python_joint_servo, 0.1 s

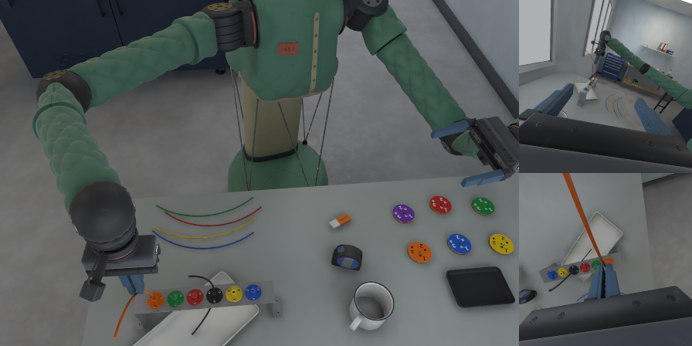R joints 104 59 -86 77 -91 100 -150, 876 -574 258, 13 -3 -99, -20 -98 0, 3. L joints 58 22 -20 95 -69 74 -31, 820 65 355, -3 -100 -7, -100 2 8, 110. Torso joints 549. Camera 1207 -436 942, -60 17 -78, 27 96 0
right.servo_j([1.812, 1.024, -1.500, 1.340, -1.582, 1.746, -2.626])
right.gripper.move(0.003)
left.servo_j([1.008, 0.388, -0.344, 1.664, -1.208, 1.292, -0.536])
left.gripper.move(0.110)
torso.move(0.549)

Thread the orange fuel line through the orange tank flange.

right.servo_j([1.777, 1.086, -1.481, 1.445, -1.598, 1.640, -2.727])
right.gripper.move(0.006)
left.servo_j([1.008, 0.387, -0.344, 1.663, -1.207, 1.292, -0.537])
